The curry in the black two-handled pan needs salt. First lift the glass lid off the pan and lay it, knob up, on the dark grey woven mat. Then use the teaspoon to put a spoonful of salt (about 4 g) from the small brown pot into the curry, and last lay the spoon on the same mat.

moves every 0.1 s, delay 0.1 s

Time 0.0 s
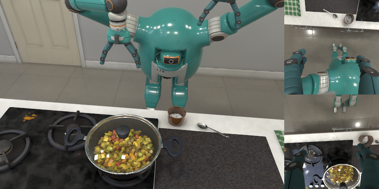C538 R480623461500600499599500489126t500425646i512574647m488574647e431581515 L580591484500600500400500509126t500575645i512426647m488426647e641570504

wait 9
R500500499t500501500i500499500m500499500 L500501499t500499500i500501500m500501500
R500500494497500499500t500509500i500491500m500491500 L500504497500503500500t500491500i500509500m500509500
R501501487493500499500t500512500i500488500m500488500 L501509493500507501500t500488500i500512500m500512500
R501502478488500498500t500511499i500489499m500489499 L502518487500513501500t500489500i500511500m500511500
R501502471485501497500t500508499i500490499m500490499 L502526481499518501500t500492500i500511500m500511500
R501502467483501497500t500506500i500489500m500489500 L503533474499523502500t500493500i500511500m500511500
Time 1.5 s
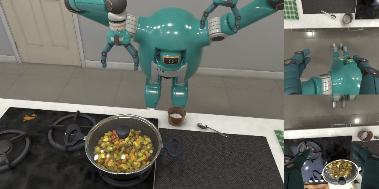C538 R480623455502599490599497489108t500437646i512562647m488562647e430582515 L580595481499600500402499519108t500564646i512438647m488438647e642573502

R502502466482500497500t500506500i500488500m500488500 L503538470499527503500t500494500i500511500m500511500e511521489
R502503466482500497500t500506500i500488500m500488500 L504540469499530503500t500494500i500511500m500511500e511521490
R501503467482501497500t500507500i500489500m500489500 L503541469498530503500t500494499i500511496m500511496e508521489
R501503467482501497500t500508500i500495500m500495500 L503541469498530503500t500493500i500511492m500511492e507522489
R501503466482500497500t500509500i500496500m500496500 L503541469498530502500t500492499i500513485m500513485e506521489
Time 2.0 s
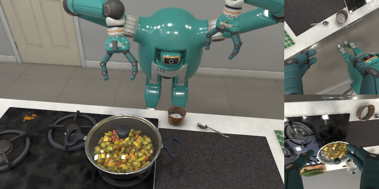C538 R481624437507591459599488490081t500446646i512545646m488545646e428585515 L582615466495600499423496564082t500554646i512455646m488455646e647584496

R502503466482500497500t500509500 L504540468498530502500t500491496i500512487m500512487
R502503467482500496500t500505500i500492500m500492500 L503540468498530503500t500491493i500511492m500511492
R501504467483501496500t500499500i500499500m500499500 L503542469499530503500t500491490i500510497m500510497
R501503466482501497500t500505500i500497500m500497500 L503541469498530502500t500487487i500506499m500506499
R502505465482500497500t500502500i500503500m500503500e501508492 L503541468498530502500t500489491i500505500m500505500e496518488
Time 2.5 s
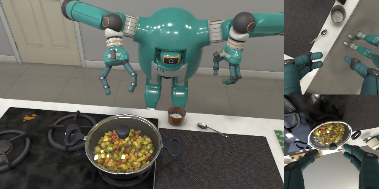C538 R482625418512573432598479495065t500456646i512538647m488538647e426590513 L584637449490600501468496595049t500540639i512473631m488473631e649596489

R502506466482500497500 L503541468498530503500t500492495i500503500m500503500
R502509466484501497500 L503541468498530503500t500495498
R503514467487500497500i500501500m500501500 L503541469498529502500t500495500
R503515475492500498500e503520484 L503542470498528502500t500495500
R502513486e501519488 L503543473498525502500t500494499i500502499m500502499
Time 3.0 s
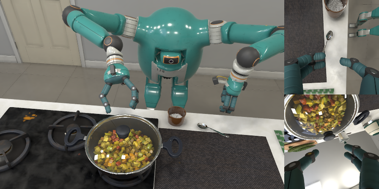C538 R484629399514549414596473501066t500458646i512541647m488541647e428596506 L586659432488599505522498598030t500526629i512478630m488478630e645607481

R500508494e500511494 L502543482498518502500t500497500i500501500m500501500
Re499506498 L501540491499510501500t500498499i500503499m500503499
L500530497t500500501i500500501m500500501
L499520499
L500509500
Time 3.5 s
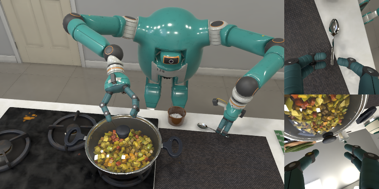C538 R484633395514547413596473501066t500458646i512541647m488541647e428602503 L587681423488599507548500588023t500521629i512480630m488480630e642617476

Li500499500m500499500
hold
L500500500
hold
L501501500
L503502500
L504503500500501500500
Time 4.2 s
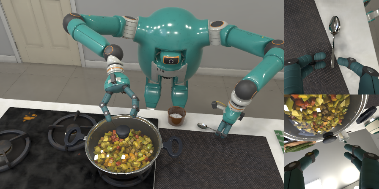C538 R484633395514547413596473501066t500458646i512541647m488541647e428602503 L587683423488599507548500588025t500522630i512479631m488479631e642618476

L504503499
L504503499
L504503499
L503504500
L501504500
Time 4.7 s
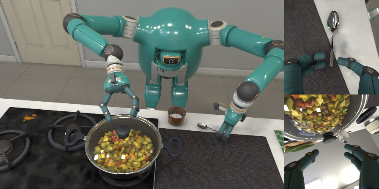C538 R484633395514547413596473501066t500458646i512541647m488541647e428602503 L589685423488599507549500587025t500522630i512479631m488479631e643619477

L500505500
L500505500
L500506500
L500505500
L500505500
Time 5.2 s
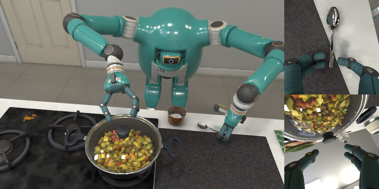C538 R484633395514547413596473501066t500458646i512541647m488541647e428602503 L590687423488599507549500587025t500522630i512479631m488479631e643620477

L500505500
L500505500e499497500
L500499500e500500500
hold
hold
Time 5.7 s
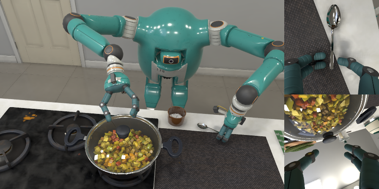C538 R484633395514547413596473501066t500458646i512541647m488541647e428602503 L589688423488599506549500587025t500522630i512479631m488479630e643620476

hold
hold
hold
L500501500t500495500i500505500m500505501
hold
Lt500495500i500505500m500505500
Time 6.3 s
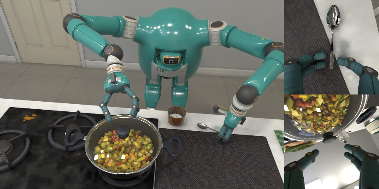C538 R484633395514547413596473501066t500458646i512541647m488541647e428602503 L590688423488599507549500587021t500519630i512481631m488481631e643621476

Lt500497500i500505500m500505500
Lt500497500i500505500m500505500
Lt500497500i500505500m500505500
Lt500496499i500505499m500505500
Lt500496500i500505500m500505501
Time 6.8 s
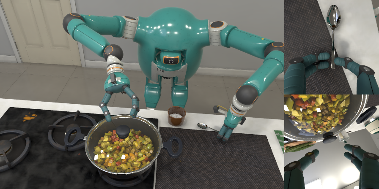C538 R484633395514547413596473501066t500458646i512541647m488541647e428602503 L590688423488599507549500587008t500514630i512488631m488488630e643621476

Lt500496499i500505500m500505500
Lt500496500i500505500m500505500
Lt500500499i500501499m500501500
Lt500496498i500503498m500503499
Lt500496497i500504498
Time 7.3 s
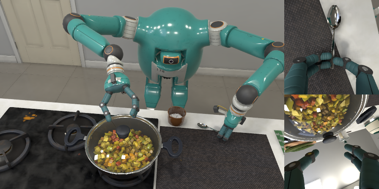C538 R484633395514547413596473501066t500458646i512541647m488541647e428602503 L590688423488599507549500587002t500512630i512492631m488492631e643621476

hold
hold
R501503498t500501500i500499500m500499500 L501496501t500495497m500503498
R501507495t500509499i500493500m500493500 L502489502i500504498m500504498
R501509494t500503500i500497500m500497500e500511495 L509480506
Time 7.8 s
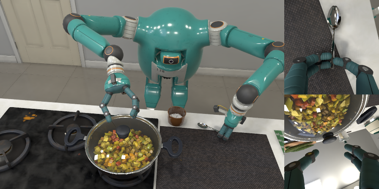C538 R484634394514547413596473501065t500459646i512540647m488540647e428602503 L590687423488599507549500587002t500512630i512493631m488492631e643621477

R501510494t500511498i500491499m500491499e501513493 L517474512
R501510494t500498500i500501500m500501500e501512494 L527470520
R502509493e502510494 L533469524
R502511493e502513493 L536471526
R501509494e502511494 L532472523
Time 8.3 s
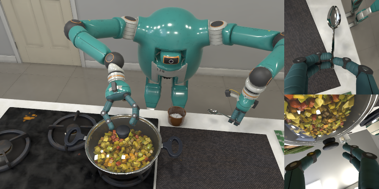C538 R485639391514547413596473501057t500463645i512537647m488537647e429608499 L602673433488599506549501587002t500512630i512493631m488492631e654614486

R500511494e502510495 L524480518
R501507494e502508496 L515486511
R501505497e501507497 L507494505
R500502499
L500501500
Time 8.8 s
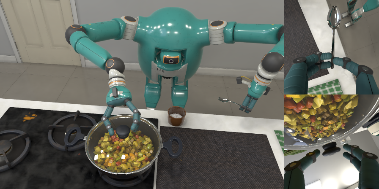C538 R485643388514547413596473501059t500462645i512538647m488538647e430613497 L611665440487599507549500587002t500512630i512493631m488492631e662609496

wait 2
L500500500
Rt500505500i500495500m500495500
hold
Rt500505500i500495500m500495500
Rt500505500i500495500m500495500
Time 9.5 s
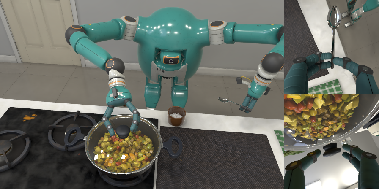C538 R485643388514547413596473501053t500465645i512535647m488535647e430613497 L611665440488599507549500587002t500512630i512493631m488492631e662610496

Rt500505500i500495500m500495500
Rt500505500i500495500m500495500
Rt500505500i500495500m500495500
Rt500505500i500499500m500495500
Rt500499500m500495500
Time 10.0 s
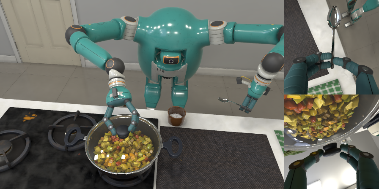C538 R485643388514547413596473501040t500471645i512529647m488528647e430613497 L611665440488599507549500587002t500512630i512493631m488492631e662610496

Rt500499500m500495500
Rm500495500
Rm500495500
Rm500495500
Rm500495500
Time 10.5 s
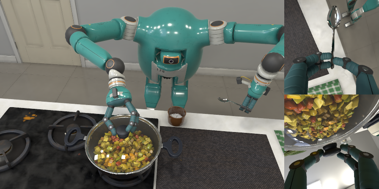C538 R485643388514547413596473501037t500471646i512530647m488521647e430613497 L611665440487599507549500587002t500512630i512493631m488492631e662610496

Rt500507499i500494499m500495499
Rt500518494i500486496m500488495
Rt500523492i500482495m500484493
Rt500524490i500480494m500482492
R500498500t500527489i500478493m500479491
R500495500500500501500t500530487i500476492m500477490
R500489500t500533484i500473490m500475488e499501501
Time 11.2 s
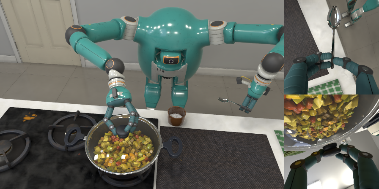C538 R485643388515547413596472501030t500475645i512527646m488517646e430613497 L611665440488599507549500587002t500512630i512493631m488492631e662610496

R500483500e499501501
R499481500500500501500t500530485m500475488
R501477500i500473490
R501479501
R500485501
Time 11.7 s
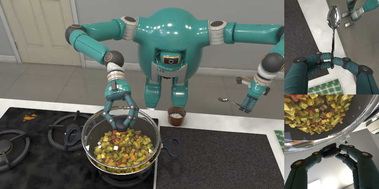C538 R485634388514547413596473501028t500477644i512527646m488516646e430612497 L611665440487599507549500587002t500512630i512493631m488492631e662610496

R500491501
R500496500
hold
hold
R500499501
R503499501
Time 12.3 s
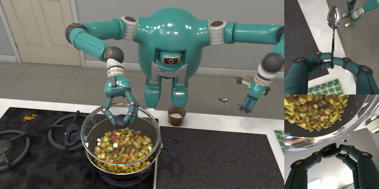C538 R485631388514547413596473501028t500477644i512527646m488516646e430611497 L611665440488599507549500587002t500512630i512493631m488492631e662610496

R509499501500498500500
R520499502500496500500
R531499502500495499500e511498491
R543499503500493498500e516499487
R552499503499492498500e520499485
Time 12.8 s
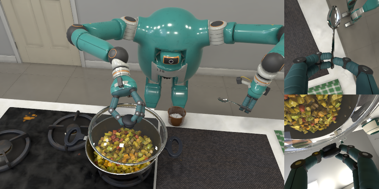C538 R493632389519547414596473506028t500477644i512527646m488516646e433611495 L611665440488599507549500587002t500512630i512493631m488492631e662610496

R557501503499491498500e524502482
R559499503500490498500e527501482
R560500503500490498500e529503482
R560497503499490497500e531501483
R559503504500491498500e532504484
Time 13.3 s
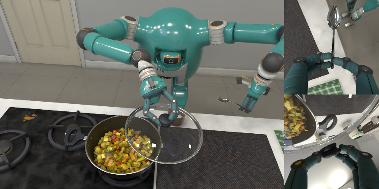C538 R523631390535545418593469522028t500477644i512527646m488516646e446611486 L611665440488599507549500587002t500512630i512493631m488492631e662609496

R559498503499491498500e535503485
R559498503499490498500e536503487
R558499503500490498500e539503488
R556506503500491498500e538507490
R551516503500492498500e535512492
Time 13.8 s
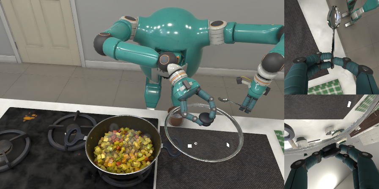C538 R556632391550543425586466538028t500477644i512527646m488516646e466613478 L611665440488599507549500587002t500512630i512493631m488492631e662609496

R537529502500494498500e525519494
R520538502499496499500e512530495
R507547502e503546497
R501548501e500551499
R500544501500500499500e501547502
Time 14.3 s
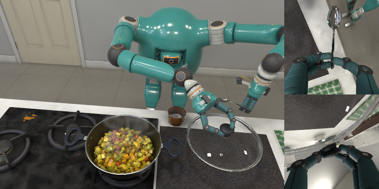C538 R573649393558542430581465546028t500477644i512527646m488516646e477627475 L611665440488599507549500587002t500512630i512493631m488492631e662610496

R500542501e502541504
R500532501e503533505
R500524501e503525505
R500515501e502515503
R500510501e501508502
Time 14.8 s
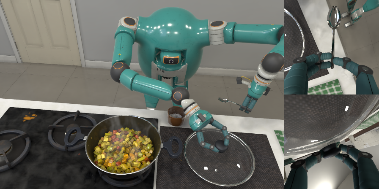C538 R573670392558542430581464546028t500477644i512527646m488516646e479648477 L611665440488599507549500587002t500512630i512493631m488492631e662610496

R500507500i500472489m500477489e500504501
Re500501500
hold
hold
hold
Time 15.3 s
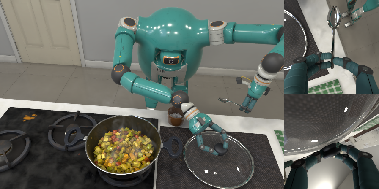C538 R573673392558542430581464546028t500477644i512527646m488516646e479650478 L611665440487599507549500587002t500512630i512493631m488492631e662610496

R500500501
R500501501
R500502501
R500504501
R500499500500500500500
hold
R500499500
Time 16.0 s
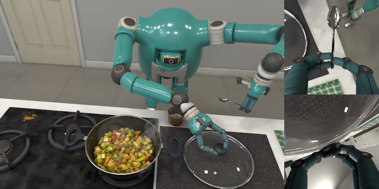C538 R573673392558541430581464546028t500477644i512527646m488516646e479651478 L611665440488599507549500587002t500512630i512493631m488492631e662610496

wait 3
Rt500527488i500474490m500479491
Rt500513496i500488497m500490497
Rt500499500i500501500m500501500
R500498500t500498500i500502500m500502500
R500498500t500498500i500503500m500503500
R500498500t500498500i500503500m500504500
R500497500t500491500i500509500m500515500
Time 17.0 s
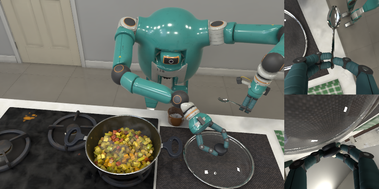C538 R573673392558542430581464546034t500473645i512530646m488519646e479650478 L611665440488599507549500587002t500512630i512493631m488492631e662610496

Rt500482500i500513500m500521500
R500498501t500482500i500509500
R499498501t500492500m500511500
R496493503t500500501
R493487508
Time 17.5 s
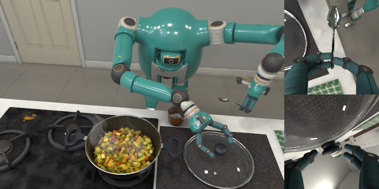C538 R573671393558542430581464546068t500455645i512541647m488539646e479650478 L611665440487599507549500587002t500512630i512493631m488492631e662610496

R487477516501500501500
R480469523501501502500t500501500e470484501
R470466530501502505500e464477502
R463470536502503509500e461476505
R459472539503504511500e463473507
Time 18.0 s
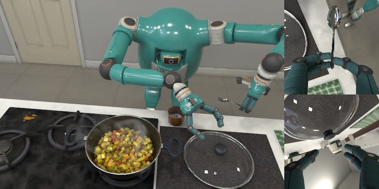C538 R561657404554545429584468544066t500458646i512541647m488541646e466644478 L611665440487599507549500587002t500512630i512493631m488492631e662610496

R457473540503505511500e466470509
R457473541503506512500e468467511
R456474541504506512500e471467513
R456474540504505512500e473467515
R455475539503505512500e472468518 L499500500
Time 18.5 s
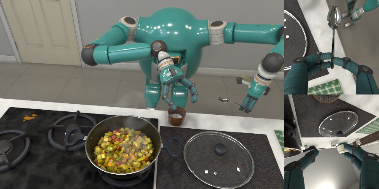C538 R538643426537558427593484534066t500458646i512541647m488541646e448628483 L611665440487599507549500587002t500512630i512493631m488492631e662610496

R452478537503506511500e471473521 L494499500499500498500
R449480535504506509500e469475526 L487496500498499496500
R446484532504506507500e465480532 L477493499496499493500
R443487529504505505500e463485539 L467491498495498490500
R441491526504505503500e460490548 L457489498494498487500
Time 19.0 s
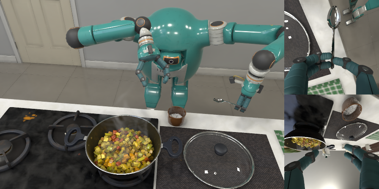C538 R511632444519566427597498524066t500458646i512541647m488541646e431615496 L604663439495600503548500588002t500512630i512493631m488492631e659609493

R439494524504506502500e460490556 L452489498493498485500
R438496522504506501500 L449488498492498485500
R439497522504505501500 L450488498492497485500
R439498521503505500500 L451489498492497486500
R439497521503505500500 L452491498493498487500e439483482
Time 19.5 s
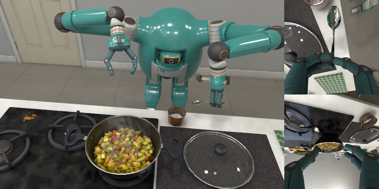C538 R478630457511571430599500515066t500458646i512541647m488541646e410610527 L579657437523597490543499590002t500512630i512493631m488492631e636603477

R438496521503506500500 L458496498495499490500e446482490
R438496521503506501500e508478578 L465501498496499494500e456490493
R438496521503506501500e513485567 L475505498e471499495
R439496520503505500500e514491555 L484505499
R443497519502505500500e513496542 L493503499500500500500
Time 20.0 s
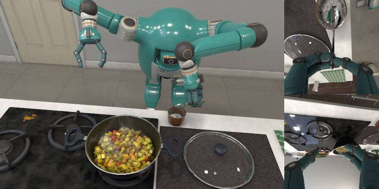C538 R445628468503575434600500505066t500458646i512541647m488541646e409599569 L561656436535592485541500591002t500512630i512493631m488492631e611598470

R450498517502504501500 L498501500
R464499512502503501500
R478499507
R490500503501502501500
R497500501
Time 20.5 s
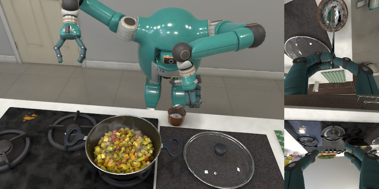C538 R425628475500577436600500500066t500458646i512541647m488541646e414598584 L560656436536592485541500591002t500512630i512493631m488492631e609598470

R500500500
hold
hold
L499499500499500497500
L498498499498500494500e486492502
L497498499496500489500e474484505
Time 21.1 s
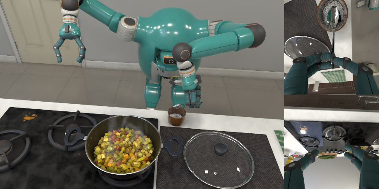C538 R425628475499577436600500498066t500458646i512541647m488541646e414598584 L560656436537592484541499591002t500512630i512493631m488492631e608598470

L495498500494501483500e463481508
L492500501491501479500e451482511
L490503502490502478500e445487513
L490507504491502480500e450494513
L491510505494502484500e460503509
